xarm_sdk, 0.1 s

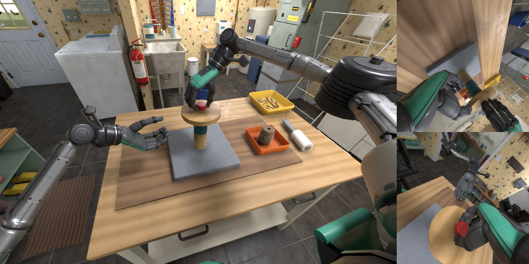R 546 -195 252, -1 0 -100, -9 100 0, 35, tips 16 21 124, 21 70 126, 4 72 125, -13 70 121, -28 72 110. L 516 -40 221, 19 -97 13, -18 9 98, 42, tips 15 -18 124, 21 -75 125, 4 -75 125, -13 -76 122, -27 -77 109. Base. Head -19 40. Camera 97 -27 552, 70 -25 -67, -32 -95 1
right.set_servo_cartesian([546.2, -194.8, 251.6, 179.7, -0.5, -175.1])
right.set_gripper_position(309)
right.move_thumb(15.8, 21.1, 124.3)
right.move_index(21.2, 70.3, 125.6)
right.move_middle(4.1, 71.7, 125.4)
right.move_ring(-12.9, 70.2, 121.5)
right.move_little(-27.5, 71.8, 109.6)
left.set_servo_cartesian([516.4, -40.3, 221.1, 82.5, -9.1, 12.3])
left.set_gripper_position(372)
left.move_thumb(15.3, -18.3, 124.3)
left.move_index(21.0, -75.3, 125.0)
left.move_middle(3.6, -75.2, 124.9)
left.move_ring(-13.0, -75.5, 121.7)
left.move_little(-27.4, -77.4, 109.2)
base.move(0.0, 0.0, 0.0)
head.move(-18.8, 40.0)

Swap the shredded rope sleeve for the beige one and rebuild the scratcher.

right.set_servo_cartesian([544.8, -194.9, 251.3, 180.1, -0.6, -188.3])
right.set_gripper_position(283)
right.move_thumb(15.2, 23.7, 123.8)
right.move_index(21.2, 67.9, 125.5)
right.move_middle(4.0, 69.6, 124.9)
right.move_ring(-12.9, 66.2, 121.5)
right.move_little(-27.5, 67.8, 109.5)
left.set_servo_cartesian([515.3, -40.6, 221.5, 82.5, -9.2, 12.3])
left.move_thumb(15.4, -18.4, 123.9)
left.move_index(20.9, -75.8, 124.9)
left.move_ring(-13.0, -75.6, 121.7)
left.move_little(-27.6, -77.1, 109.1)
base.move(-0.1, 0.0, 0.0)
